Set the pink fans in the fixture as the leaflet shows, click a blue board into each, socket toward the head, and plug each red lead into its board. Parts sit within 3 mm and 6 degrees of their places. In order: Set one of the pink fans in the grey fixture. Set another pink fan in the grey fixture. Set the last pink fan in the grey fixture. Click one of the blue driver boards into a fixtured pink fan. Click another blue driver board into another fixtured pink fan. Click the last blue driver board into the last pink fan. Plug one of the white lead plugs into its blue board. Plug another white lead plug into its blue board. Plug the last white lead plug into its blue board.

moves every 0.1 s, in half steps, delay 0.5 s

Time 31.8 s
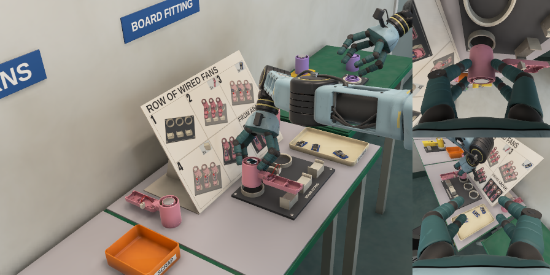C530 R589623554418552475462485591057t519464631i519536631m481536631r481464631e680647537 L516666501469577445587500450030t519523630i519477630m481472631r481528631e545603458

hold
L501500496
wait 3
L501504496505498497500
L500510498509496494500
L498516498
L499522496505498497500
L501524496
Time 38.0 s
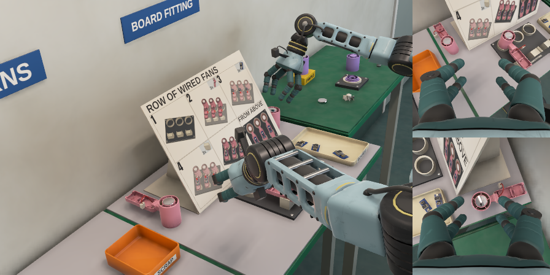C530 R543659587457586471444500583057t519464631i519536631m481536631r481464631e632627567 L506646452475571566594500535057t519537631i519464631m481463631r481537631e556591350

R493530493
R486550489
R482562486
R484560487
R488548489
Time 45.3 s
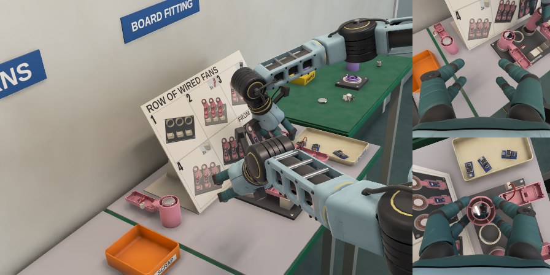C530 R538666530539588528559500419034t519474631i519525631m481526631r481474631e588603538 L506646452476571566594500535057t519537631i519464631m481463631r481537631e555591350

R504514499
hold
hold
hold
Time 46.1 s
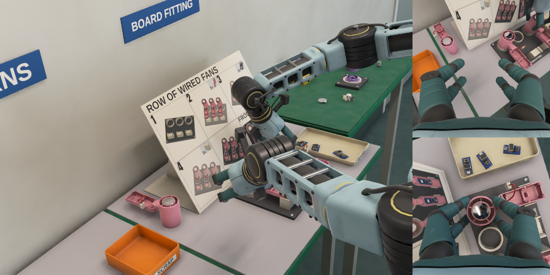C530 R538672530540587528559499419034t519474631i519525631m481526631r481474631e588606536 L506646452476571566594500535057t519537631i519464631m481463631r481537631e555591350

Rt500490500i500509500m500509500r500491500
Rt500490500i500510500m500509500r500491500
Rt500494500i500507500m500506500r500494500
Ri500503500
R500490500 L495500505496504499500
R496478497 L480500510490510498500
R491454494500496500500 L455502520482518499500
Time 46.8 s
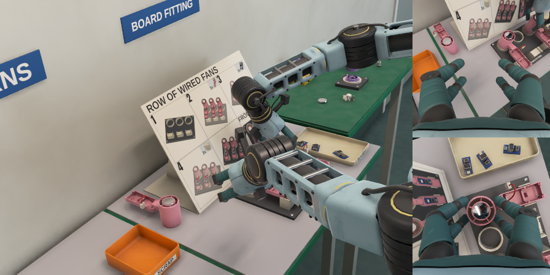C530 R538672530540587528559499419049t519467631i519532631m481532631r481467631e588606536 L506646452476571566594500535057t519537631i519464631m481463631r481537631e555591350

R489430492500490498500 L429500531474528499500
R496420497502472498500e494438509 L404500542463540501500
R512430511505452497500e506420532 L386498553456548504500
R528450524507434495500 L378498560453554509500
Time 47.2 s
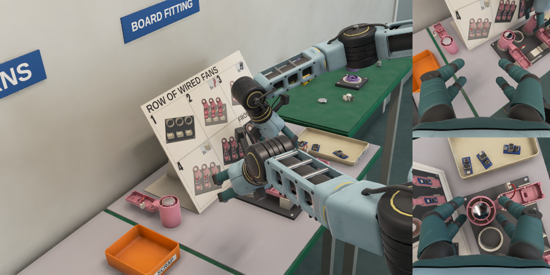C530 R538671530540587528559499419057t519463631i519536631m481536631r481463631e587605536 L506646453477572566594500534057t519537631i519464631m481463631r481537631e553592351

R539468532507426493500e528438556 L376500561453554513500
R542480535507424493500e534450557 L389516556456550516500
R543486533507422495500 L412538546464540517500
R543488533507422495500 L441552533475528515500
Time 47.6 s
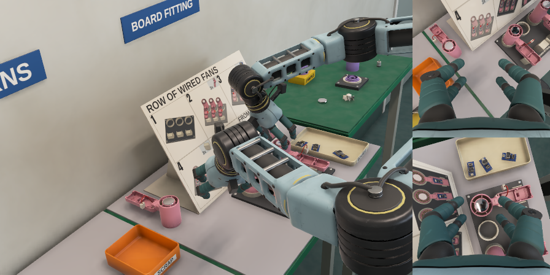C530 R536659529537587533567499426057t519463631i519536631m481536631r481463631e587596538 L492647458489582556599503515057t519537631i519464631m481463631r481537631e537597366

R543488533509422498500 L468552520
R543488533509424498500 L488538510
R543488533508424500500 L497522504
R542490535508424502500
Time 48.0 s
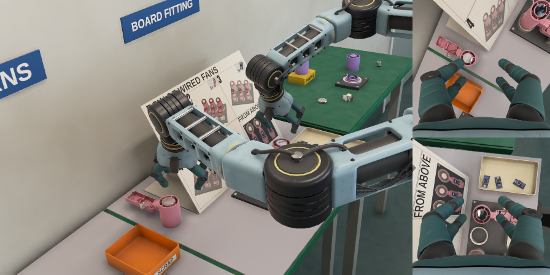C530 R541654534520584550592500462057t519463631i519536631m481536631r481463631e593585549 L471650468498594534598509481057t519537631i519464631m481463631r481537631e524599396

R542492537508424502500e589486566 L502502500500500502500
R542492537508424502500e603490567
R540492536507424503500e618494564
R540490536505424505500e636498557 L502498498
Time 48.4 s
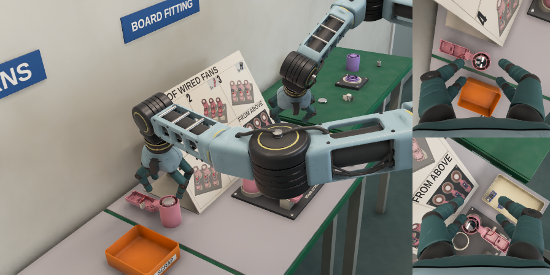C530 R548651541492581558599500515057t519463631i519536631m481536631r481463631e603579560 L465658471496596527595512471057t519537631i519464631m481463631r481537631e523601404

R540492534505424505500e657524553
R540490534505422505500e679552541
R540492534503422507500e695576522
R539490538503422507500e692578497
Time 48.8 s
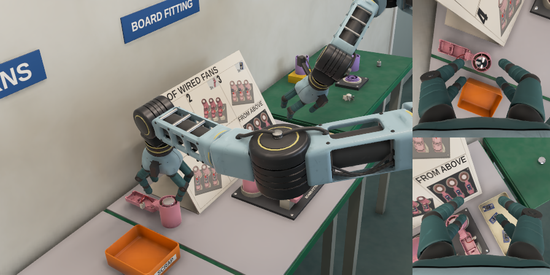C530 R554650547467579552585499553057t519463631i519536631m481536631r481463631e621576572 L465659472496596527595512471057t519537631i519464631m481463631r481537631e523601404

R539490540502424509500
R537490540502426509500
R532488537502434509500
R523488529500446508500
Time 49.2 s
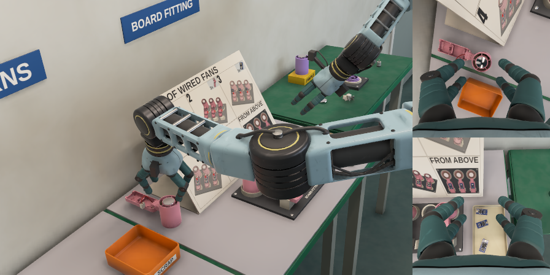C530 R560649552444576533551500586057t519463631i519536631m481536631r481463631e652583579 L465659471496596527595512471057t519537631i519464631m481463631r481537631e523601404

R516490521500460508500
R510494512501472504500
hold
hold
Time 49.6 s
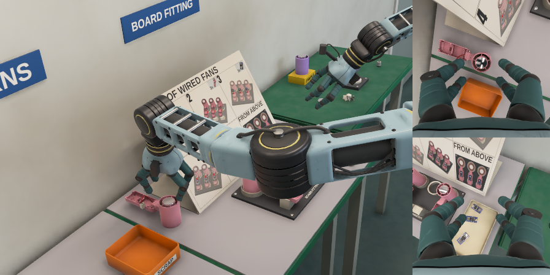C530 R566647558432573504507500600057t519463631i519536631m481536631r481463631e678593574 L465658471496596527595512471057t519537631i519464631m481463631r481537631e523601404

hold
R503498496500500500500
hold
hold
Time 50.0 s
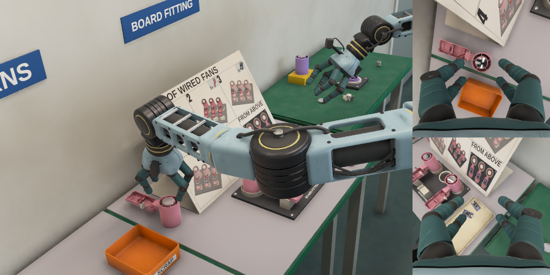C530 R569646562430571488484500599057t519463631i519536631m481536631r481463631e683595571 L465659472496596527595512471057t519537631i519464631m481463631r481537631e523601404

hold
hold
hold
R500500498
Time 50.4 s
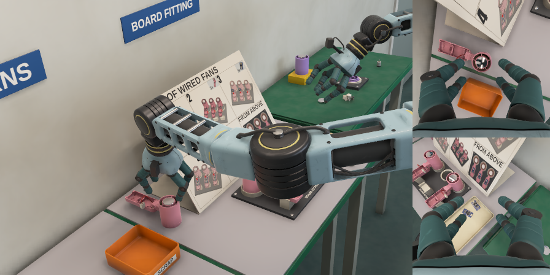C530 R569646562430571488482500598057t519463631i519536631m481536631r481463631e683595571 L465659471496596527595512471057t519537631i519464631m481463631r481537631e523601404

R501500496
hold
R501500496
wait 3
Rt500499501i500502501m500502501r500499501
Rt500491502i500509502m500509502r500491502
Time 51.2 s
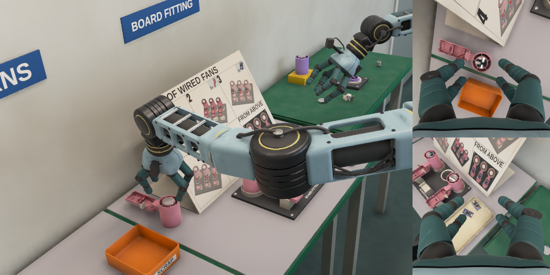C530 R569646561430571488482500598057t519463631i519536631m481536631r481463631e683595571 L465659471496596527595512471057t519537631i519464631m481463631r481537631e523601404

Rt500481502i500519502m500519502r500481502
Rt500476500i500525500m500525500r500475500
Rt500480498i500521498m500521498r500479498
Rm500513498
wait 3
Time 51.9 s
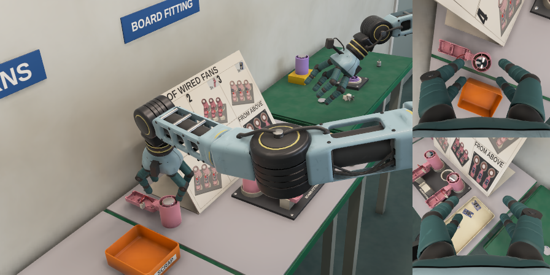C530 R569646561430571488482500598092t519445633i519553633m481553633r481447633e683595571 L465659471496596527595512471057t519537631i519464631m481463631r481537631e523601404

Rt500512500i500488500m500489500r500512500 L502512500
Rm500488500r500512500 L501528504
Rt500511500i500489500m500490500r500511500 L500550508
Rt500511499i500490499m500490499r500510499 L498562510
Rt500511497i500489498m500490499r500510499 L498560510
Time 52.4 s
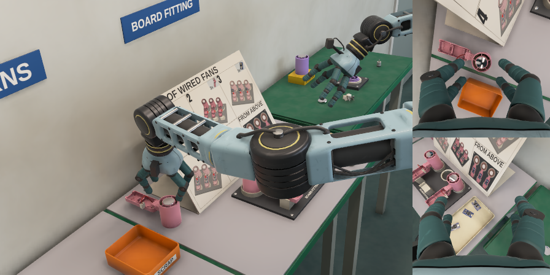C530 R569646561430571488482500598112t519434631i519565631m481566631r481435631e683595571 L465659471496596527595512471057t519537631i519464631m481463631r481537631e523601404

Rt500511492i500489493m500490497r500511494 L501548506
Rt500517483i500486486m500489489r500512487 L502528502
Rt500515484i500484483m500484484r500516483 L502512500
Rt501511488i500487486m500485484r500514485
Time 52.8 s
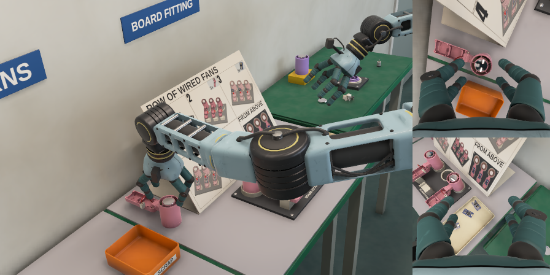C530 R569646561430571488482500598082t519451631i519550631m481551632r481450631e683595571 L464668473496596526595512471057t519537631i519464631m481463631r481537631e523604407

Rt501508493i500491490m500489488r500510489
Rt500508496i500492494m500492491r500509493
Rt500510498i500492497m500492495r500508496
Rt500506499i500490498m500491497r500510498
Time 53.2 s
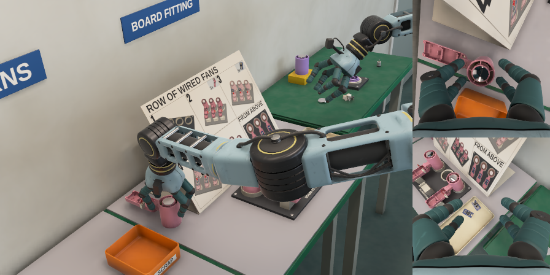C530 R569646561430571488482500598045t518471614i519532617m481535620r481467618e683595571 L464673474496596526595512471057t519537631i519464631m481463631r481537631e524606410

Rt500504500i500494499m500491499r500506499
Ri500495500m500495500r500505500
Rt500502499i500498499m500498499r500502499 Lt499492500i500508500m500508500r500492500
Rt500501500i500499500m500499500r500501500 Lt499498500i500504500m500504500r500496500
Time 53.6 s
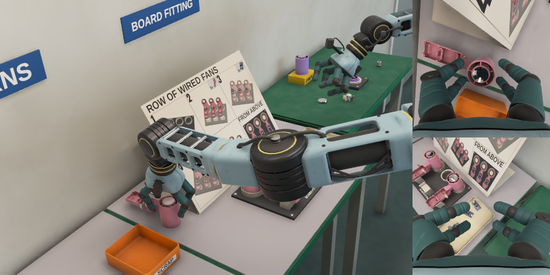C530 R569646561430571488482500598027t519480609i519523610m481525610r481477610e683595571 L464673474496596526595512471057t519537631i519464631m481463631r481537631e524607410

Rm500499500 Lt500499500i500501500m500501500r500499500
Lt500495500i500505500m500505500r500495500
Lt500495500
Lt500495500
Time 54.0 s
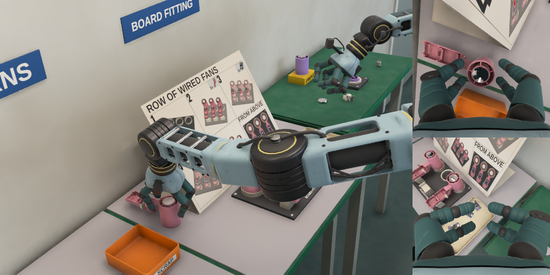C530 R569646561430571488482500598016t519484609i519517609m481517609r481483609e683595571 L464673474495596526595512471054t519535631i519465631m481465631r481535631e524607410

Lt500496500i500505500m500505500r500495500
Lt500495499i500507499m500507499r500493499
Lt500491497i500515496m500514496r500485496
Lt500488497i500520494m500519494r500480494
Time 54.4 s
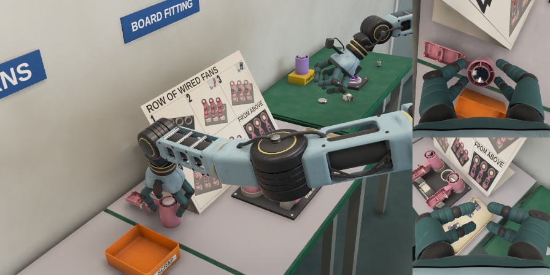C530 R569646561430571488482500598016t519484609i519516609m481516609r481484609e683595571 L464673474495596526595512471043t518529631i519470631m481470631r481530631e524607410

L503494496t500489497
L504480491
L510464482t500491498i500516495m500516496r500482495
L527452465m500515496r500483495
